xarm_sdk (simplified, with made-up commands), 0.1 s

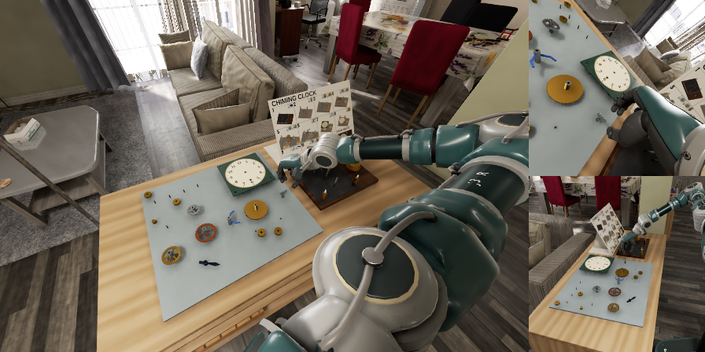R 353 -479 102, -1 0 -100, 100 -7 -1, 30, tips 15 25 124, 23 69 126, 7 69 125, -10 40 66, -22 39 60. Base. Head -49 47. Camera 103 -66 648, 45 -51 -73, -75 -66 0
arm.set_servo_cartesian([353.4, -478.9, 101.9, -179.4, 0.3, 86.0])
arm.set_gripper_position(262)
arm.move_thumb(14.6, 24.5, 124.2)
arm.move_index(23.5, 68.9, 125.8)
arm.move_middle(6.7, 69.4, 125.5)
arm.move_ring(-9.9, 40.3, 66.0)
arm.move_little(-21.7, 38.7, 59.7)
base.move(0.0, 0.0, 0.0)
head.move(-48.6, 47.1)

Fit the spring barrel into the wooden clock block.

arm.set_servo_cartesian([374.3, -427.6, 100.6, -179.7, -0.1, 92.0])
arm.move_thumb(14.8, 24.5, 124.2)
arm.move_index(23.5, 69.0, 125.8)
arm.move_middle(6.6, 69.4, 125.4)
arm.move_ring(-9.9, 40.5, 65.5)
arm.move_little(-21.5, 38.7, 59.7)
head.move(-48.5, 47.1)
